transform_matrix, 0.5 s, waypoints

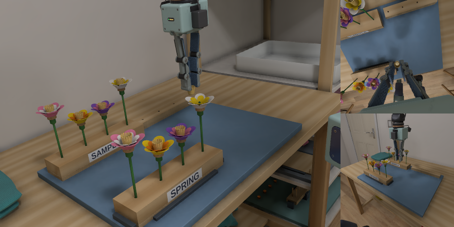R 476 213 202, 1 0 -100, 41 -91 0, 20. Base. Camera -259 545 470, 86 -32 -40, -38 -92 -10
matrix: 0.911 0.413 0.009 0.476 0.413 -0.911 0.003 0.213 0.009 0.001 -1.000 0.202; gripper: 0.020
base: 0.000 0.000 0.000

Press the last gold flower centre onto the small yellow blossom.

matrix: 0.906 0.423 0.000 0.404 0.423 -0.906 0.005 0.228 0.003 -0.005 -1.000 0.239; gripper: 0.018
